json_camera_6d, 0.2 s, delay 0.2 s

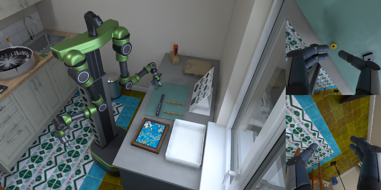R -616 391 1635, 21 89 41, 74 13 -66, 84, tips 0 -51 146, 12 50 147, -12 50 147. L 144 -92 2178, 4 74 67, 70 46 -55, 21, tips 0 20 129, 12 -19 131, -12 -18 131. Base. Camera 1443, -3 -74 -67
{"right": {"position": [-0.616, 0.391, 1.635], "rotation": [0.639, -0.438, 0.632, 0.741, 0.130, -0.658], "gripper": 0.084, "thumb": [0.000, -0.051, 0.146], "index": [0.012, 0.050, 0.147], "middle": [-0.012, 0.050, 0.147]}, "left": {"position": [0.144, -0.092, 2.178], "rotation": [0.712, -0.490, 0.502, 0.701, 0.460, -0.546], "gripper": 0.021, "thumb": [0.000, 0.020, 0.129], "index": [0.012, -0.019, 0.131], "middle": [-0.012, -0.018, 0.131]}, "base": [0.000, 0.000, 0.000]}

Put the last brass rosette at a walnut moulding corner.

{"right": {"position": [-0.616, 0.391, 1.635], "rotation": [0.639, -0.437, 0.633, 0.742, 0.130, -0.658], "gripper": 0.084, "thumb": [0.000, -0.051, 0.146], "index": [0.012, 0.051, 0.147], "middle": [-0.012, 0.050, 0.147]}, "left": {"position": [0.145, -0.069, 2.199], "rotation": [0.712, -0.491, 0.502, 0.701, 0.461, -0.544], "gripper": 0.022, "thumb": [0.000, 0.020, 0.130], "index": [0.012, -0.019, 0.131], "middle": [-0.012, -0.019, 0.131]}, "base": [0.000, 0.000, 0.000]}
